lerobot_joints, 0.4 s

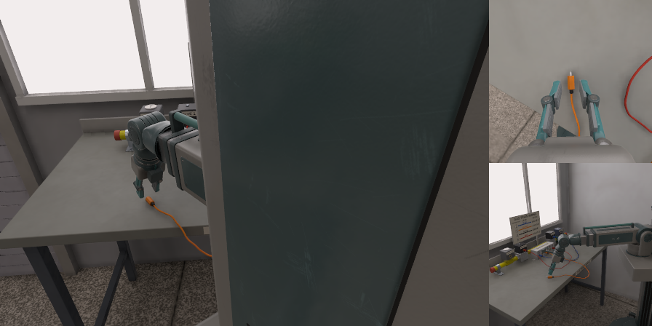R joints -8 88 21 18 -2 -64 4, 637 74 54, 41 3 -91, 7 -100 0, 32. Torso joints 649. Base. Camera -113 255 558, 72 -48 -51, -57 -82 -3
{"j1.pos": -7.8, "j2.pos": 87.9, "j3.pos": 21.4, "j4.pos": 17.8, "j5.pos": -1.6, "j6.pos": -63.8, "j7.pos": 4.2, "grip.pos": 33, "t1.pos": 649.4, "forward.pos": 0.0, "left.pos": 0.0, "turn_left.pos": 0.0}

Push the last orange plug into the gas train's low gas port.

{"j1.pos": -7.7, "j2.pos": 85.4, "j3.pos": 21.5, "j4.pos": 18.0, "j5.pos": -1.6, "j6.pos": -61.3, "j7.pos": 4.2, "grip.pos": 33, "t1.pos": 649.4, "forward.pos": 0.1, "left.pos": 0.1, "turn_left.pos": 0.0}
